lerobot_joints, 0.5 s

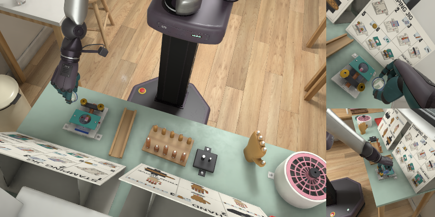R joints 77 56 38 111 -18 -3 -50, 441 -271 106, 1 -10 -100, 99 10 0, 22, tips 15 21 124, 15 71 125, 6 45 63, -10 42 56, -22 42 51. Torso joints 747. Base. Camera 909 142 942, -53 -10 -84, -29 95 7
{"j1.pos": 77.4, "j2.pos": 56.0, "j3.pos": 37.8, "j4.pos": 111.5, "j5.pos": -18.0, "j6.pos": -2.9, "j7.pos": -49.6, "grip.pos": 23, "thumb_x.pos": 14.7, "thumb_y.pos": 20.8, "thumb_z.pos": 124.3, "index_x.pos": 15.2, "index_y.pos": 71.0, "index_z.pos": 124.9, "middle_x.pos": 6.4, "middle_y.pos": 44.8, "middle_z.pos": 62.7, "ring_x.pos": -10.2, "ring_y.pos": 42.5, "ring_z.pos": 56.1, "little_x.pos": -21.8, "little_y.pos": 41.6, "little_z.pos": 51.0, "t1.pos": 747.3, "forward.pos": 0.0, "left.pos": 0.0, "turn_left.pos": 0.0}

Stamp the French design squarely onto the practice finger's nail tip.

{"j1.pos": 46.9, "j2.pos": 50.0, "j3.pos": 11.1, "j4.pos": 120.6, "j5.pos": 7.6, "j6.pos": -35.3, "j7.pos": -53.9, "grip.pos": 7, "thumb_x.pos": 15.9, "thumb_y.pos": 34.7, "thumb_z.pos": 121.3, "index_x.pos": 16.8, "index_y.pos": 57.8, "index_z.pos": 121.7, "middle_x.pos": 6.4, "middle_y.pos": 44.8, "middle_z.pos": 62.6, "ring_x.pos": -10.5, "ring_y.pos": 42.0, "ring_z.pos": 55.9, "little_x.pos": -21.3, "little_y.pos": 41.6, "little_z.pos": 50.9, "t1.pos": 746.5, "forward.pos": 0.0, "left.pos": 0.0, "turn_left.pos": 0.0}
